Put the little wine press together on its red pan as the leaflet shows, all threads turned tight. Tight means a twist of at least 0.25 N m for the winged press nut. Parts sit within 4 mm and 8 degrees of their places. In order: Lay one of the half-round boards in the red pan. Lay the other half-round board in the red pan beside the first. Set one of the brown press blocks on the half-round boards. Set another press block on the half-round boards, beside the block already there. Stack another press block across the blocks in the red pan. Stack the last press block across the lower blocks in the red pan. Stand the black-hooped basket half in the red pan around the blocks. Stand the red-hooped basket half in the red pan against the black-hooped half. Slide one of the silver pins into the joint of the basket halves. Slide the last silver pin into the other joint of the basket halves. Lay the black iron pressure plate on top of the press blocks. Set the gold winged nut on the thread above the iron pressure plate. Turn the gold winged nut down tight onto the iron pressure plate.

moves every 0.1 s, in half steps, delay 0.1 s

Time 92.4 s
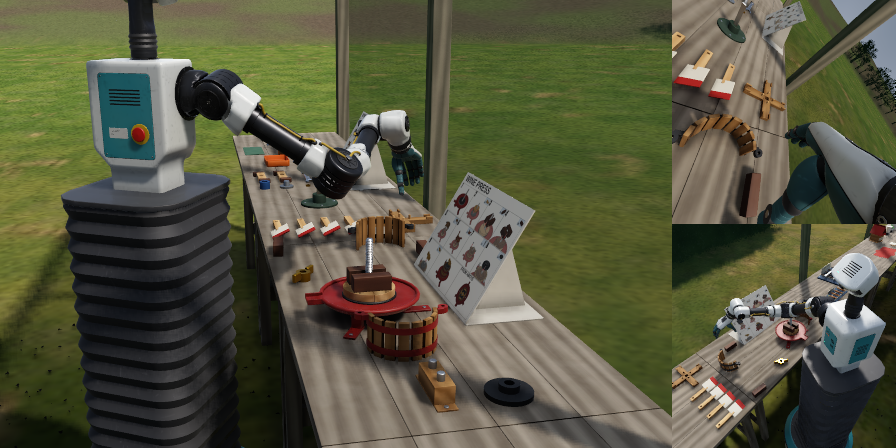C515 R548613763515599497524500597096t515485622i521609623m504609624r488610621l472606601e498583672

hold
R500500506
hold
hold
hold
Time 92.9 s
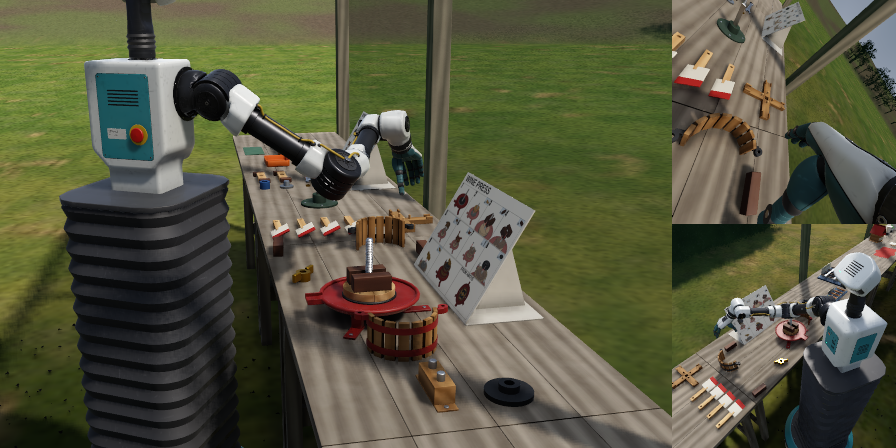C515 R548613763514599497525499597096t515485622i521609623m504609624r488610621l472606601e497583673

R497498497
R500506497499496498500
R507518496499492496500
R513534494500486494500
R521552490499480493500
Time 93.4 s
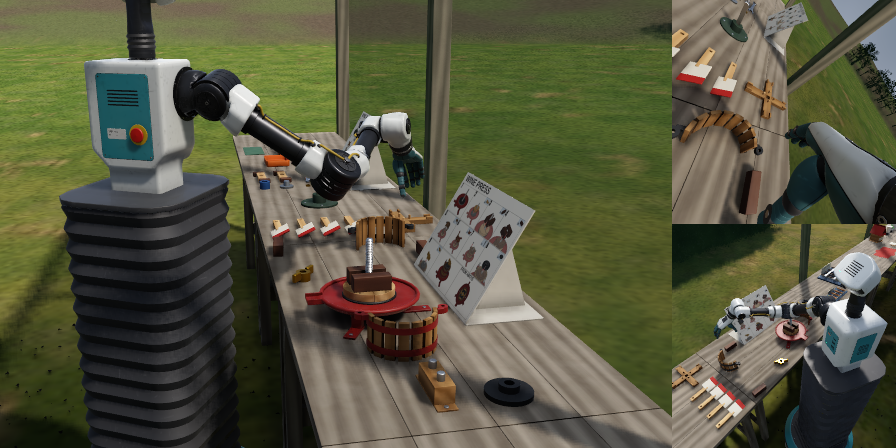C515 R549616762516599497521499598096t515485622i521609623m504609624r488610621l472606601e497584673

R527566488498474488500
R528574487498472488500
R530580485500472487500
R528578487500472487500
R527572488501474489500
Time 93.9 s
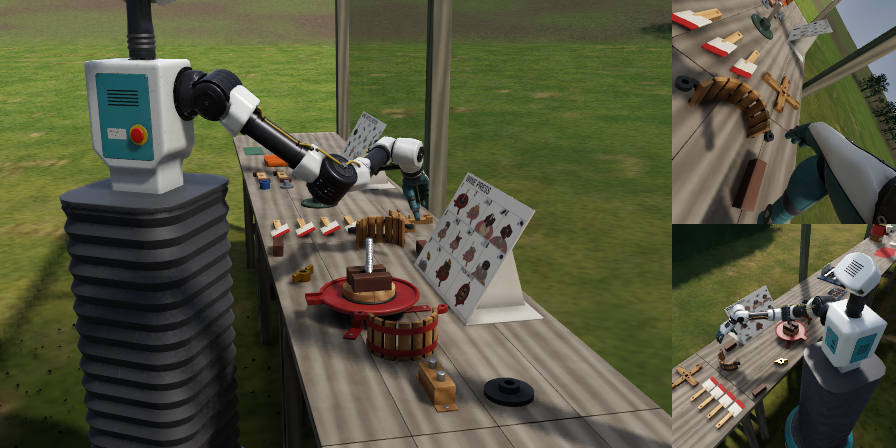C515 R557635759526597501498500600096t515485622i521609623m504609624r488610621l472606601e494588676

R521564490501478492500
R512546492502486493500
R502532496
R500516497499498498500
R497508500
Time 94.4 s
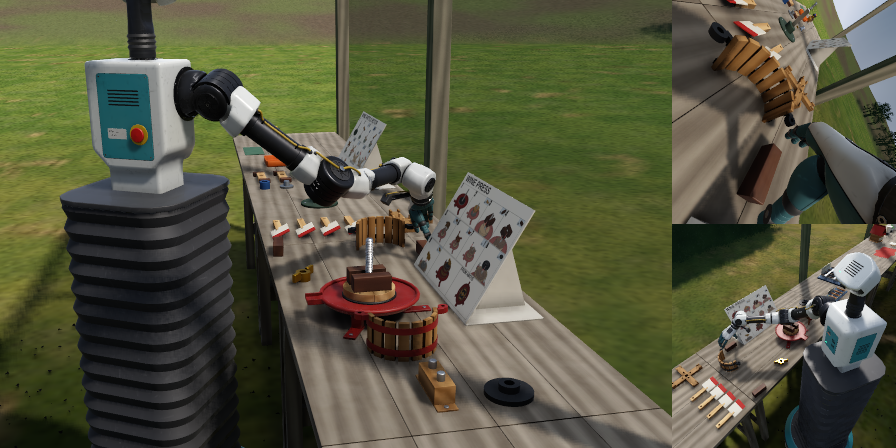C515 R562649757530595505484500599096t515485622i521609623m504609624r488610621l472606601e492589682

R497500500
hold
hold
hold
hold
R497510497
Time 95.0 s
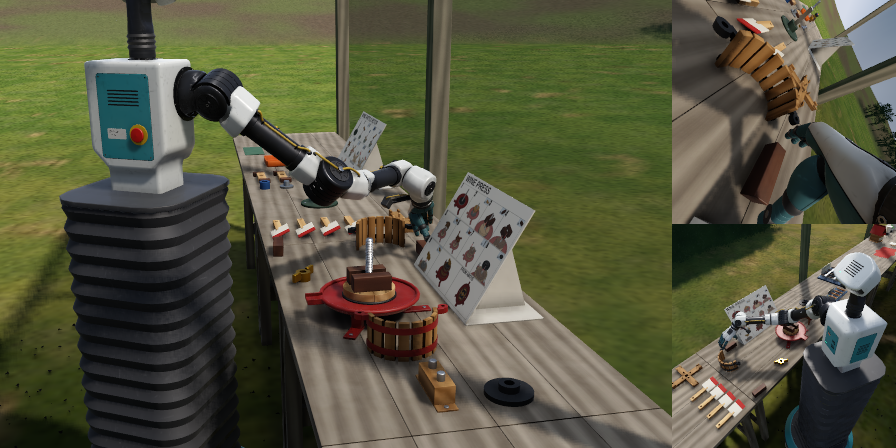C515 R562650757530595505484500599096t515485622i521609623m504609624r488610621l472606601e492589682

R496522495502502499500
R496526498
R496522498
R496510501
hold
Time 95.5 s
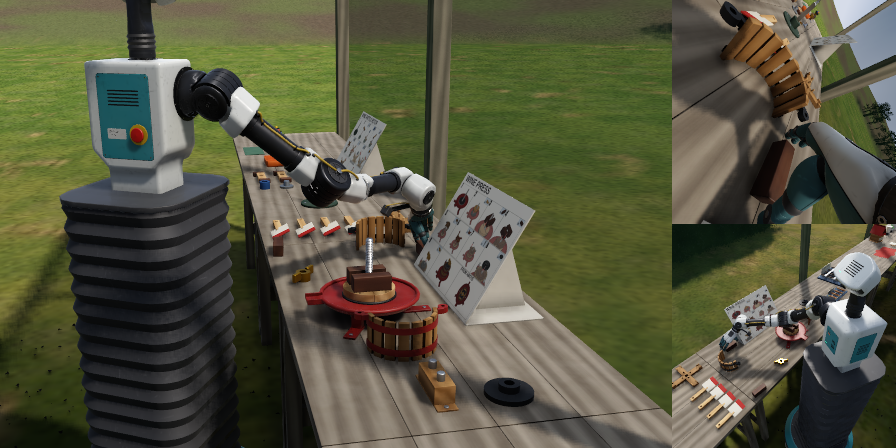C515 R562656757531595505485500599096t515485622i521609623m504609624r488610621l472606601e491591684

hold
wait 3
R497494497
hold
hold
R497496500
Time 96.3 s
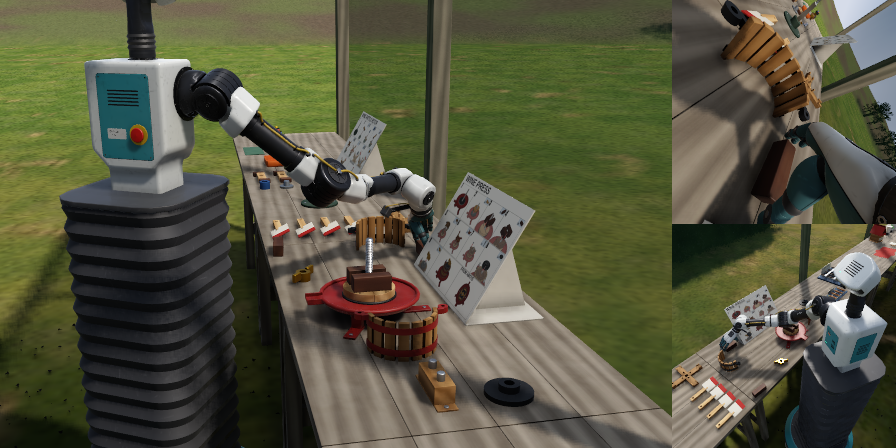C515 R562656757531595505485500599096t515485622i521609623m504609624r488610621l472606601e491591684

hold
Rt500506502i500494502m500493501r500493501l500494504
Rt500512503i500488502m500487501r500487501l500489506
Ri500489502
Ri500493500m500488500r500488500
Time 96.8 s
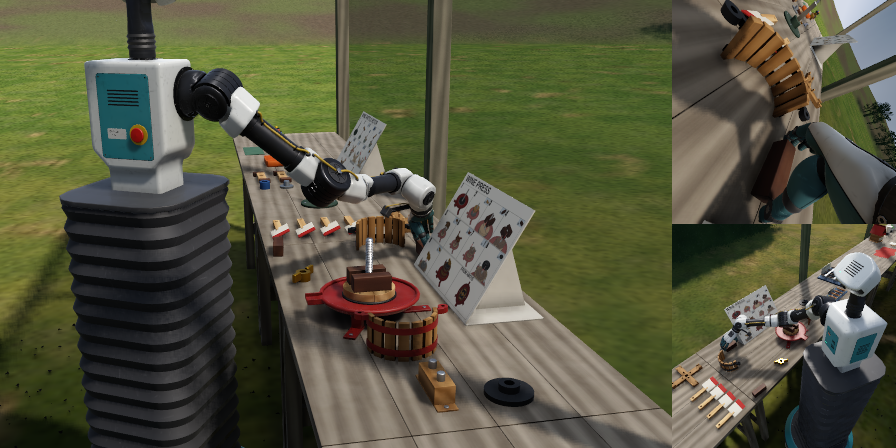C515 R562656757531595505485500599089t515494624i521598625m504598625r488598621l472597606e491591684

Rt500501500i500499500m500499500r500495500l500496502
Rt500508501i500496501r500496500l500498501
Rt500517502i500494501m500499500
Rt500521502i500490501m500495500
Rt500519502i499489502
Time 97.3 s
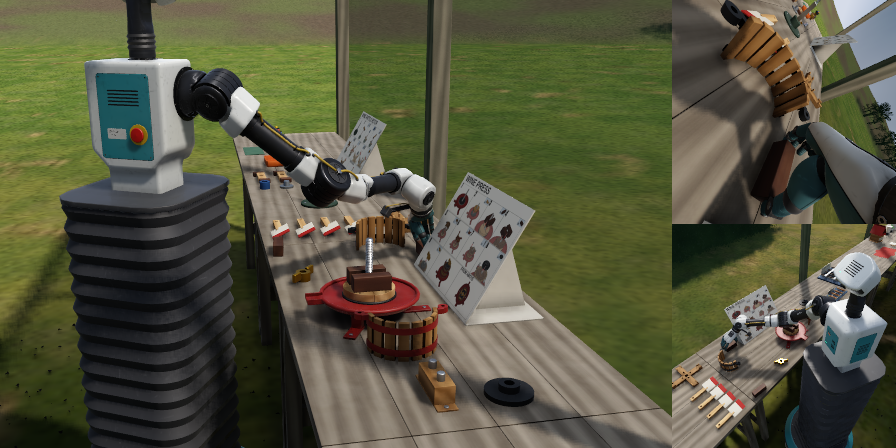C515 R562656757531595505485500599086t515497625i521598625m504598625r488592621l472594608e491591684

Ri499487501m500492500r500499500l500499500
hold
hold
R496484498
R494468500500496500500
R487446500499490498500
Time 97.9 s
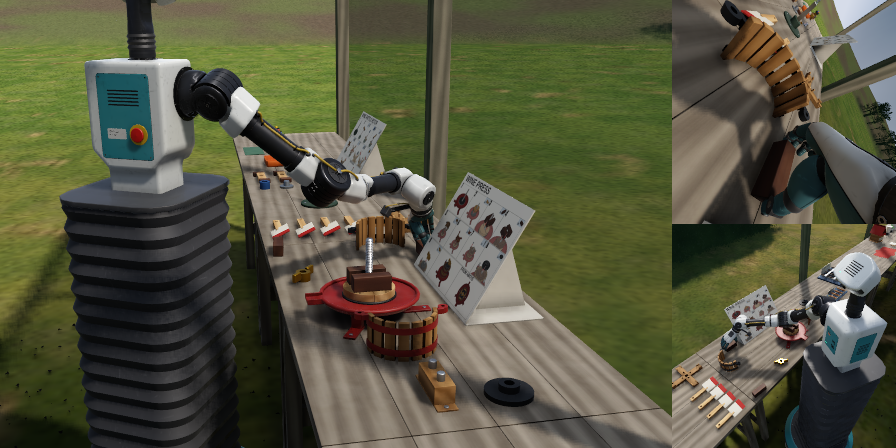C515 R562654757531595505485500599086t515497625i521597625m504598625r488591621l472592608e491590683

R476426502500482500500
R466406503502474499500
R460394502502468499500
R456388503500464500500
R454390505498464501500
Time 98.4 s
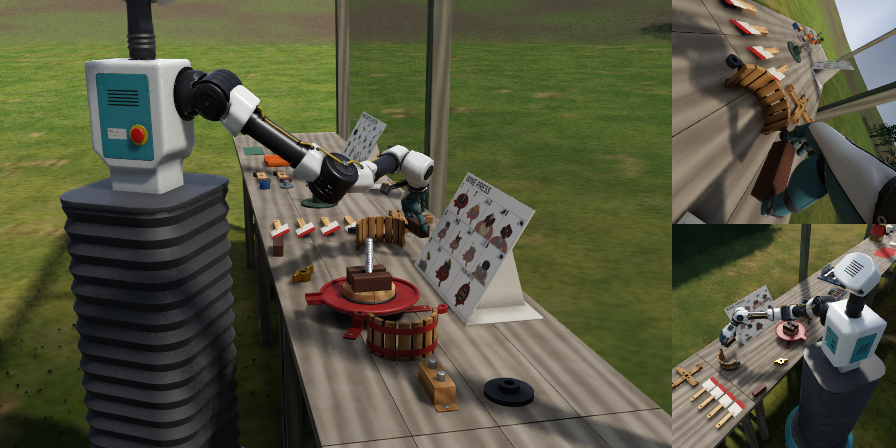C515 R555633758530595512464500593086t515497625i521597625m504598625r488591621l472593608e498582671

R455390506500464500500
R457392505501466502500
R464408504501470502500
R473430505501478502500
R481452503500484500500
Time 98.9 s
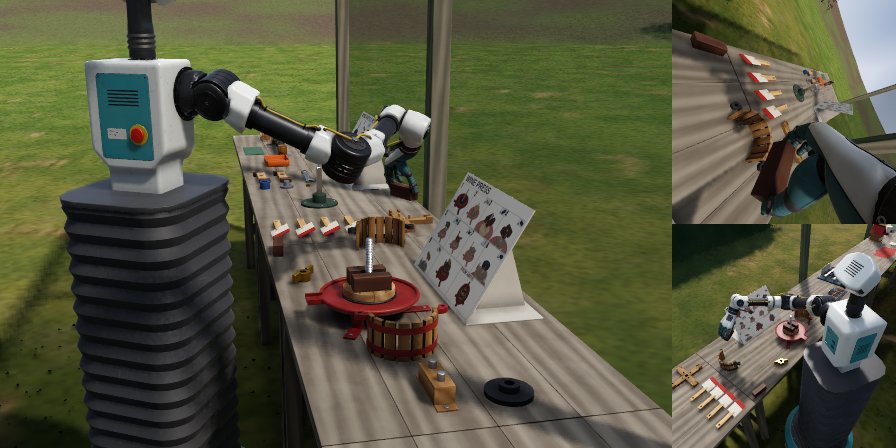C515 R545609760526595520439500579086t515497625i521597625m504598625r488591621l472593608e504570668

R486468502500490500500
hold
R497492500
hold
hold
